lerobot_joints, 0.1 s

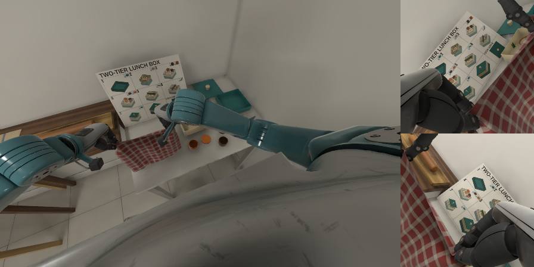R joints 37 16 -53 126 13 -99 42, 405 -25 1013, 7 2 -100, 94 35 7, 0, tips 15 41 125, 21 49 125, 5 48 125. L joints 43 54 -54 137 33 -77 50, 405 169 1014, 7 -2 -100, -94 34 -8, 0, tips 14 -40 125, 22 -49 125, 2 -48 126. Torso joints 389. Base. Head -23 59. Camera 104 -26 1429, 47 -20 -86, -39 -92 0
{"right_j1.pos": 37.4, "right_j2.pos": 16.4, "right_j3.pos": -52.7, "right_j4.pos": 126.4, "right_j5.pos": 12.8, "right_j6.pos": -98.6, "right_j7.pos": 42.3, "right_grip.pos": 0, "right_thumb_x.pos": 14.8, "right_thumb_y.pos": 41.0, "right_thumb_z.pos": 124.7, "right_index_x.pos": 21.2, "right_index_y.pos": 48.8, "right_index_z.pos": 125.2, "right_middle_x.pos": 5.4, "right_middle_y.pos": 47.8, "right_middle_z.pos": 125.4, "left_j1.pos": 42.8, "left_j2.pos": 54.2, "left_j3.pos": -53.8, "left_j4.pos": 136.7, "left_j5.pos": 33.0, "left_j6.pos": -76.7, "left_j7.pos": 50.3, "left_grip.pos": 0, "left_thumb_x.pos": 13.8, "left_thumb_y.pos": -40.4, "left_thumb_z.pos": 125.0, "left_index_x.pos": 21.7, "left_index_y.pos": -48.6, "left_index_z.pos": 125.1, "left_middle_x.pos": 2.4, "left_middle_y.pos": -47.7, "left_middle_z.pos": 125.5, "t1.pos": 388.6, "forward.pos": 0.0, "left.pos": 0.0, "turn_left.pos": 0.0, "pan.pos": -22.9, "tilt.pos": 59.4}

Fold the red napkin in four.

{"right_j1.pos": 36.2, "right_j2.pos": 16.5, "right_j3.pos": -53.8, "right_j4.pos": 128.9, "right_j5.pos": 11.6, "right_j6.pos": -100.5, "right_j7.pos": 43.3, "right_grip.pos": 0, "right_thumb_x.pos": 18.4, "right_thumb_y.pos": 68.6, "right_thumb_z.pos": 111.7, "right_index_x.pos": 18.7, "right_index_y.pos": 29.4, "right_index_z.pos": 115.7, "right_middle_x.pos": 5.0, "right_middle_y.pos": 38.7, "right_middle_z.pos": 120.0, "left_j1.pos": 41.3, "left_j2.pos": 55.2, "left_j3.pos": -54.0, "left_j4.pos": 139.5, "left_j5.pos": 31.9, "left_j6.pos": -77.6, "left_j7.pos": 51.8, "left_grip.pos": 0, "left_thumb_x.pos": 18.7, "left_thumb_y.pos": -69.0, "left_thumb_z.pos": 111.6, "left_index_x.pos": 19.3, "left_index_y.pos": -31.3, "left_index_z.pos": 116.5, "left_middle_x.pos": 4.9, "left_middle_y.pos": -39.3, "left_middle_z.pos": 120.4, "t1.pos": 388.6, "forward.pos": 0.0, "left.pos": 0.0, "turn_left.pos": 0.0, "pan.pos": -22.9, "tilt.pos": 59.4}
